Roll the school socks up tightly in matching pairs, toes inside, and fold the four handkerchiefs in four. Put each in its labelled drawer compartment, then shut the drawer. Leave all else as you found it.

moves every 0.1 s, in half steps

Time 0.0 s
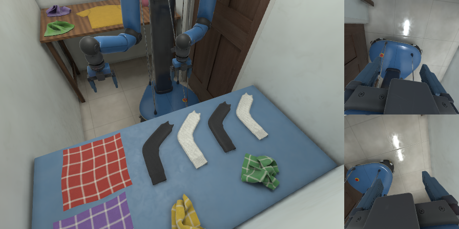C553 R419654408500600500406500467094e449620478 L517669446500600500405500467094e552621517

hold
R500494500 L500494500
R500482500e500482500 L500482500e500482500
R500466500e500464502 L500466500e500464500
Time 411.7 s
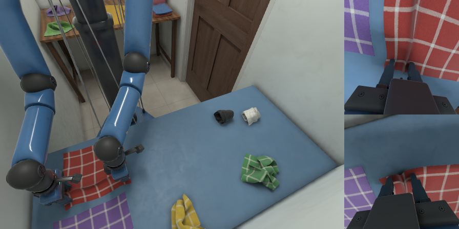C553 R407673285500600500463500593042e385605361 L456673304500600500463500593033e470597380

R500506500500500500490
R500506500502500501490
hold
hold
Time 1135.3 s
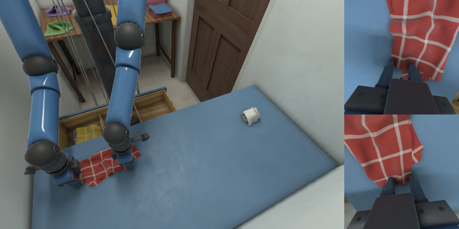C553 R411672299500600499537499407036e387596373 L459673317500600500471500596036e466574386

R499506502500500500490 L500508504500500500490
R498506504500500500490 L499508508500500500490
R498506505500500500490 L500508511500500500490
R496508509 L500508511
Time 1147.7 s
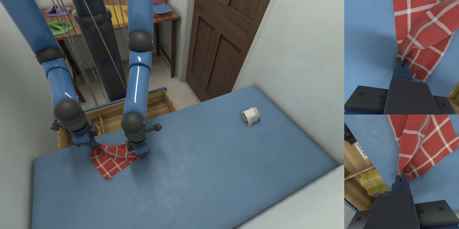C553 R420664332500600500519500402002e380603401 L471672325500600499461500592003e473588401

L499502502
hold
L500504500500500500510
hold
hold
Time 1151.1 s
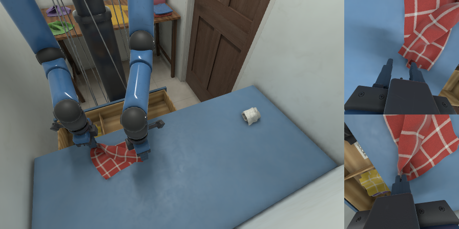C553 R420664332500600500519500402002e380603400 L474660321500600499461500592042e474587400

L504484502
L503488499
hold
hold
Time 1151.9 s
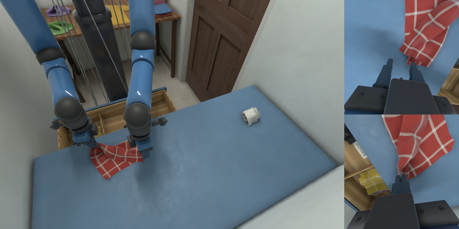C553 R421661331498600497519497402002e380603400 L476656321496600497461501592042e475589402

R513460486492502507500 L522484505494502513500
R515454482489502510500 L523482508493502516500
R515450481486500511500 L522480505492502518500
R516448483487500509500 L522480505492502518496
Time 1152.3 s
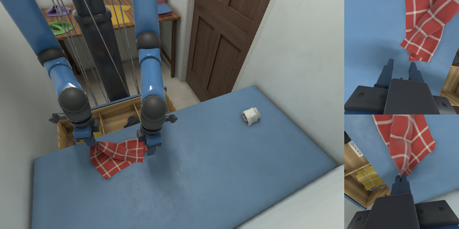C553 R424651327490599488519490402002e383603398 L481652322483598492462501593035e479591406

R515446482489500510500 L519480506492502518494
R515446481488500512500 L515482505490502517500
R515446481486502511500 L514484504490502517500
R515446481486502511500 L512486503492502518500
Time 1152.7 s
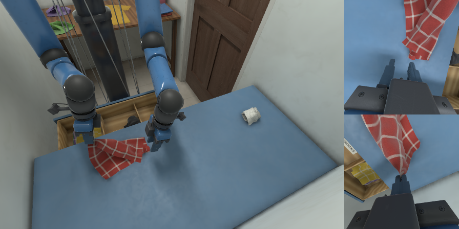C553 R428639323482596478520482404002e387602394 L484648324470594485463503593033e483593410

R515448481486500511500 L510486502492502518500
R515446481483500512500 L508486501492502518500
R515446481483500512500 L506486501493502516497
R514446480485500513500 L506486501493502516500
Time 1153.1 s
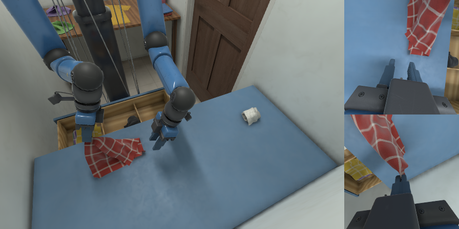C553 R431628319474591469522474406002e393600391 L486646324459589481464503593033e486593411

R514446478485502513500 L506486501491502516500
R516446479483502512500 L506488501491502516500
R515446481483500512500 L504490502493502516500
R513444482483500512500 L502490501492502518500
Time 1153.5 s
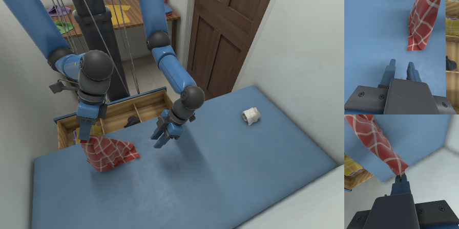C553 R434616314465584459524465409002e399598387 L487643324448582476465505594030e489593412

R511444481483500512500 L498490499492502518500
R510444483483500514500 L496492498492502518500
R512442483482500516500 L492492499488504521500
R512442483482502516500 L488492497487504523500
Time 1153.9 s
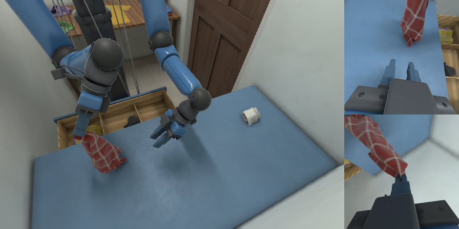C553 R437602309455572447529456415002e406595385 L486641324434569471467507594030e491593413

R509442484482502516500 L485492495490502522500
R508446486483500514500 L484492493490502522500
R506452487483500512500 L483494494489502519500
R504462491487500509500 L485494495492502514500
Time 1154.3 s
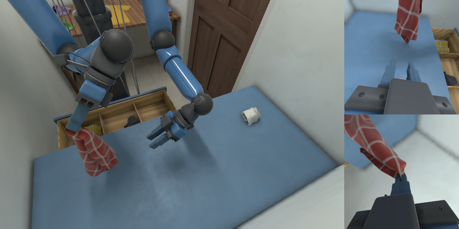C553 R439591306448560439533449421002e411592383 L482640322424556468467509594030e493592412

R502472495490500507500 L488496497496502509500
R502484496494500504500 L494498499498500505500
hold
hold
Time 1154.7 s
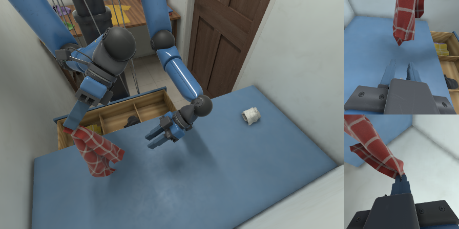C553 R439588306447557437534447423002e412592383 L481639322422553467467509594030e493592412

hold
hold
hold
hold
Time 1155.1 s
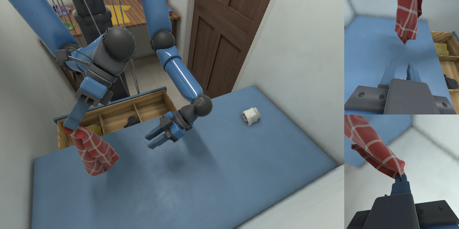C553 R439588306447557437534447423002e412592383 L481639322422553467467509594030e493592412

hold
hold
hold
hold
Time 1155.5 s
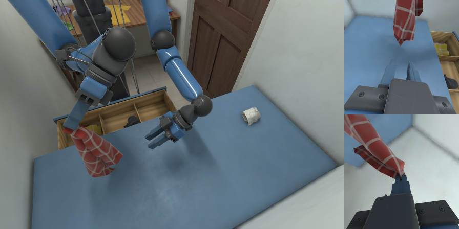C553 R439588306447557437534447423002e412592383 L481639322422553467467509594030e493592412

hold
hold
hold
hold
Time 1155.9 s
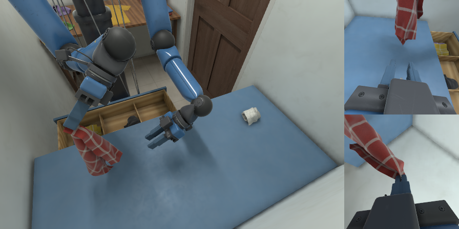C553 R439588306447557437534447423002e412592383 L481639322422553467467509594030e493592412

hold
hold
hold
hold
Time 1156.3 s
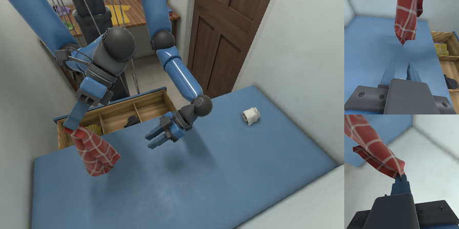C553 R439588306447557437534447423002e412592383 L481639322422553467467509594030e493592412

hold
hold
hold
hold
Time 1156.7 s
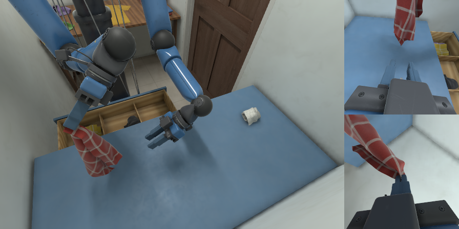C553 R439588306447557437534447423002e412592383 L481639322422553467467509594030e493592412

hold
hold
hold
hold
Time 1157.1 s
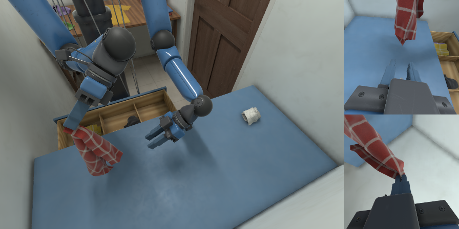C553 R439588306447557437534447423002e412592383 L481639322422553467467509594030e493592412

hold
hold
hold
hold
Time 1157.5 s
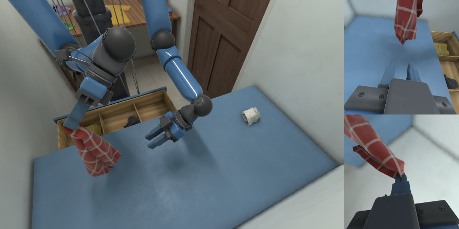C553 R439588306447557437534447423002e412592383 L481639322422553467467509594030e493592412

hold
hold
hold
hold
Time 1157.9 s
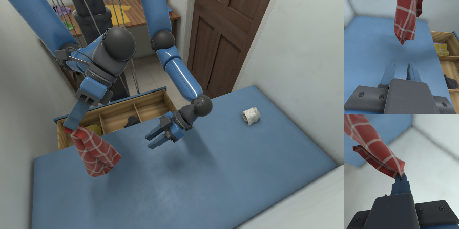C553 R439588306447557437534447423002e412592383 L481639322422553467467509594030e493592412

hold
hold
hold
hold
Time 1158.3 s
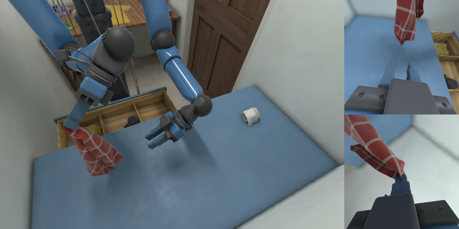C553 R439588306447557437534447423002e412592383 L481639322422553467467509594030e493592412

hold
hold
hold
hold
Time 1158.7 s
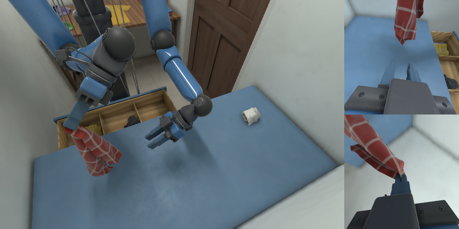C553 R439588306447557437534447423002e412592383 L481639322422553467467509594030e493592412

hold
hold
hold
hold
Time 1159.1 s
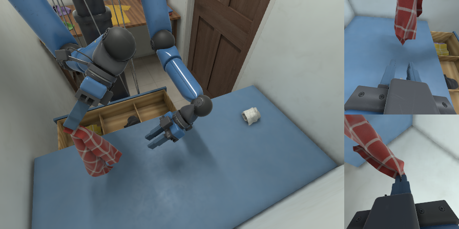C553 R439588306447557437534447423002e412592383 L481639322422553467467509594030e493592412

hold
hold
hold
hold
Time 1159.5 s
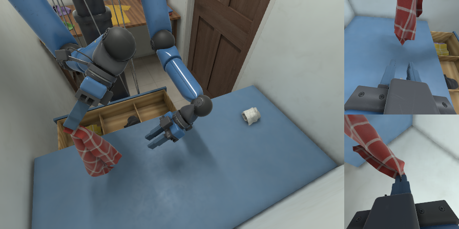C553 R439588306447557437534447423002e412592383 L481639322422553467467509594030e493592412

hold
hold
hold
hold
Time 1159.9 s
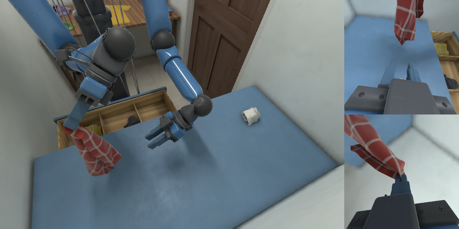C553 R439588306447557437534447423002e412592383 L481639322422553467467509594030e493592412

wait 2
R500500500500496500500 L498498499501500503500
R500500500500494500500 L497498501502502505500
R501498498500490500500 L499498502502502505500
R501498498500486500500 L499498502501502507500
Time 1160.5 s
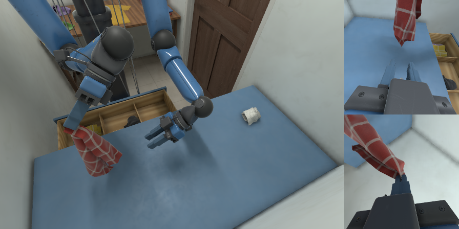C553 R439588305450557435538447424002e411592384 L481639322420551468468507594030e494591410

R501500498499484502500 L498498504502504510500
R501500498497484501500 L498496504504504511500
R501500498498484499500 L497496503504502511500
R502498496500482500500 L497496503504502511500
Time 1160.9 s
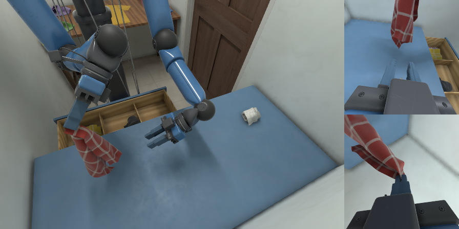C553 R440588305458556429547447430002e407595386 L481639322415545472469502595030e496589408

R502498496500482500500 L498498504504504511500
R501500498500484500500 L498496504502504510500
R501500498500482500500 L498498504502504510500
R501500498500482500500 L498498504504504511500
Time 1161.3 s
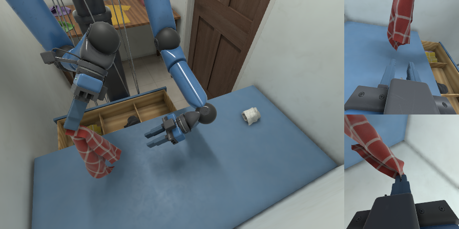C553 R440588304466557425555447435002e403597388 L480638323412540475472498596030e498586404

R503500497500482500500 L497496503504504511500
R501500498500484500500 L497496503502502510500
R501500498500484500500 L497496503504502511500
R503500499500482500500 L497496503504504511500
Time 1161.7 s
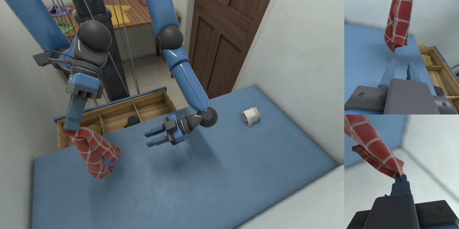C553 R440588304478557421564447444002e400598390 L479638324408532478475493596030e501582400

R501498498500482500500 L498498504502504510500
R502498496500482500500 L498496504502504510500
R501500498500484500500 Le523452460
R501500498498484499500 L500498500501500503500e515464472
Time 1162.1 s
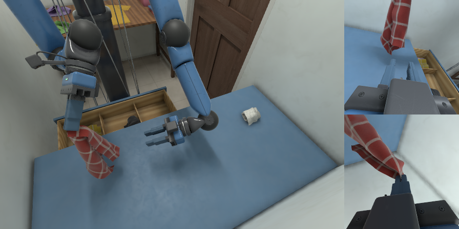C553 R441588303489557419571447453002e396600392 L479637324405526481478489597030e505573392

R501500498498482499500 L497500501502500501500e502496496
R501500498500482500500 L496498500e488524517
R503498499500482500500 L493498501e484530521
R503498499500482500500 L490498502e485524518
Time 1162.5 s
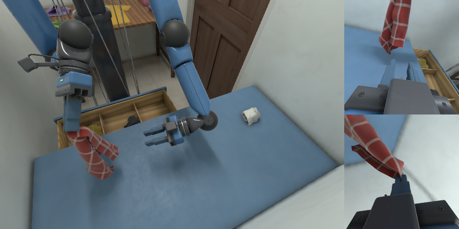C553 R441588303500557418576447463002e392601394 L478637324405526481478489597030e504575393

R501500498500484500500 L489498500e488518512
R501500498500484500500 L488498497
R501498498500482500500 L486498498
R502498496500482500500 L486498498
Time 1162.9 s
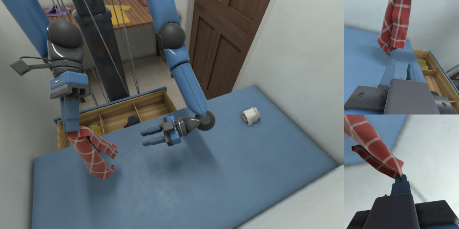C553 R442588302509557418580447472002e389602395 L476636324405526481478488597030e501579396

R501500498498484499500 L484498497
R501500498498482499500 L480496495
R502500496500482500500 L480496495
R501500498500482500500 L480498495
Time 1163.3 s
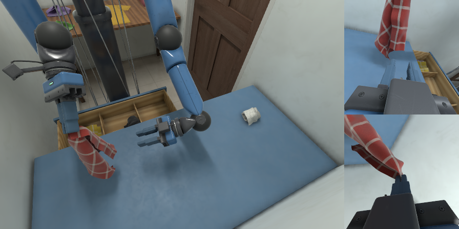C553 R442588301522557421583447485002e386602396 L471636323405526481478488597030e499581397

R501498498500484500500 L478498495
R502498496500484500500 L476498494
R502500496500482500500 L476498494
R501500498500482500500 L476498494
